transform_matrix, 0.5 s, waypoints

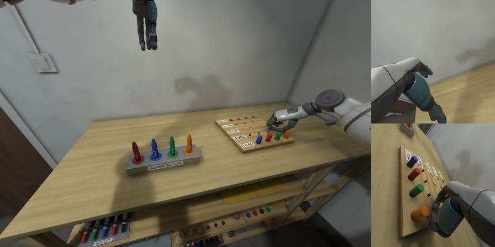R 581 -748 864, 24 -14 -96, 74 67 8, 0, tips 24 42 134, 28 68 135, 9 54 93. L 819 -144 1276, 0 0 -100, -100 0 0, 119, tips 22 14 152, 30 -130 154, 6 -130 154. Base. Camera 257 -37 1263, 78 -35 -52, -41 -91 0
right matrix: -0.627 0.742 0.238 0.581 0.732 0.666 -0.145 -0.748 -0.266 0.084 -0.960 0.864; gripper: 0.000; thumb: 0.024 0.042 0.134; index: 0.028 0.068 0.135; middle: 0.009 0.054 0.093
left matrix: 0.000 -1.000 0.000 0.819 -1.000 0.000 0.000 -0.144 0.000 0.000 -1.000 1.276; gripper: 0.119; thumb: 0.022 0.014 0.152; index: 0.030 -0.130 0.154; middle: 0.006 -0.130 0.154
base: 0.000 0.000 0.000

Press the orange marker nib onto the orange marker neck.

right matrix: -0.627 0.742 0.238 0.580 0.732 0.666 -0.145 -0.748 -0.266 0.083 -0.961 0.863; thumb: 0.024 0.046 0.132; index: 0.028 0.065 0.133; middle: 0.009 0.054 0.087
